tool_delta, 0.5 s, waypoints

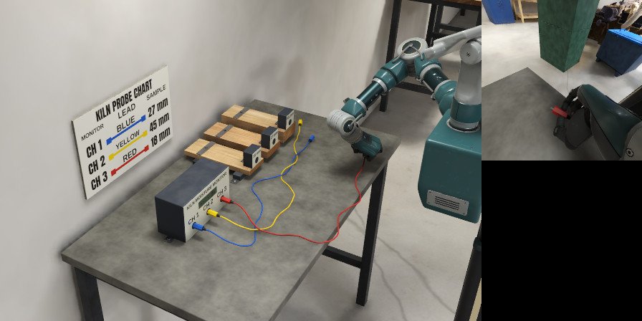R 420 1093 1742, 2 89 45, 99 5 -14, 3, tips 18 34 106, 19 60 106, 7 45 62, -10 43 55, -22 42 50. Base. Camera 1957, 0 54 84, 100 1 0

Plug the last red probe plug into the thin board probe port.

R444393459539502466497t501507497i501495499m500500501r500501499l501500500 B500500500
